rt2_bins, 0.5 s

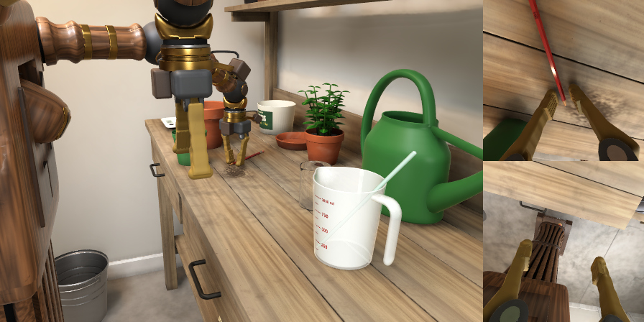R 337 -87 217, 0 0 -100, 0 -100 0, 100. L 578 453 15, -1 -1 -100, 54 -84 0, 20. Camera 232 -610 388, 31 90 -32, 94 -33 -1

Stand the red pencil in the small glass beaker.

0 128 128 128 128 128 128 0 127 128 126 129 128 128 204
